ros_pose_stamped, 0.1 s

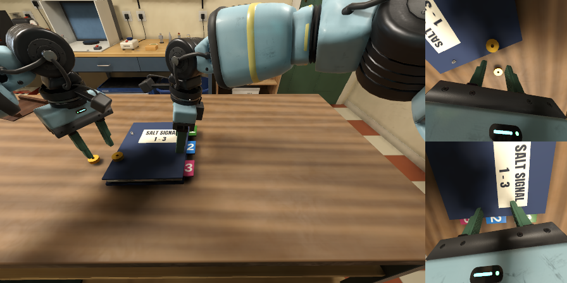R 598 4 41, 2 21 -98, 100 -4 1, 60. L 585 195 61, 0 0 -100, -70 71 0, 41. Base. Head -11 41. Camera 237 -16 340, 74 -14 -66, -19 -98 0
right_pose: {position: {x: 0.5981, y: 0.0040, z: 0.0408}, orientation: {x: -0.715, y: -0.690, z: -0.081, w: 0.071}}
right_gripper: {position: 0.0596}
left_pose: {position: {x: 0.5846, y: 0.1953, z: 0.0613}, orientation: {x: -0.381, y: 0.924, z: 0.002, w: 0.000}}
left_gripper: {position: 0.0406}
base: {forward: 0.0000, left: 0.0000, turn_left: 0.000}
head: {pan: -0.191, tilt: 0.716}

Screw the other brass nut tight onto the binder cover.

right_pose: {position: {x: 0.5986, y: 0.0040, z: 0.0391}, orientation: {x: -0.715, y: -0.691, z: -0.082, w: 0.070}}
left_pose: {position: {x: 0.5893, y: 0.2061, z: 0.0607}, orientation: {x: -0.577, y: 0.817, z: 0.002, w: -0.001}}
base: {forward: 0.0000, left: 0.0001, turn_left: 0.000}
